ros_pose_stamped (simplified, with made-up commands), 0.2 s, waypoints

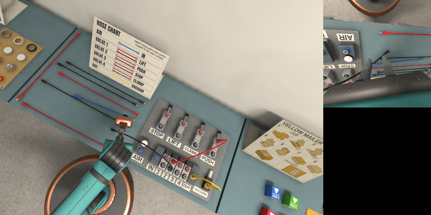R 382 75 148, 16 23 -96, -56 82 10, 30. Base. Camera 369 -26 961, 33 9 -94, 68 -72 17
pose: {position: {x: 0.3818, y: 0.0746, z: 0.1477}, orientation: {x: -0.288, y: 0.947, z: 0.085, w: 0.112}}
gripper: {position: 0.0295}
base: {forward: 0.0000, left: 0.0000, turn_left: 0.000}

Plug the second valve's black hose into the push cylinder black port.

pose: {position: {x: 0.3892, y: 0.1487, z: 0.1149}, orientation: {x: -0.666, y: 0.738, z: 0.083, w: 0.070}}
gripper: {position: 0.0325}
base: {forward: 0.0005, left: -0.0008, turn_left: 0.000}
